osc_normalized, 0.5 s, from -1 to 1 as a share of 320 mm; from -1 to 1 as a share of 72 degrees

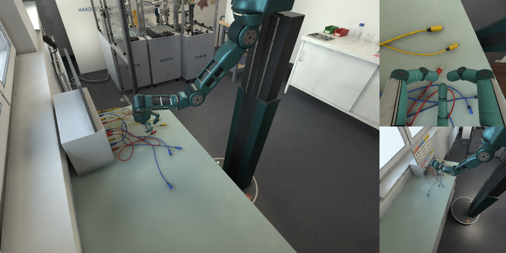R 477 -171 53, -44 -6 -89, -43 89 15, 19, tips 0 -18 136, 16 9 136, -15 9 136. Base. Camera 753 685 792, -40 -65 -64, -86 50 2

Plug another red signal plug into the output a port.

[0.064, 0.022, -0.068, 0.038, 0.137, 0.229, 0.74, 0.000, 0.000, 0.000, 0.000, 0.000, 0.000, 0.000, 0.000, 0.000, 0.000, 0.000, 0.000]
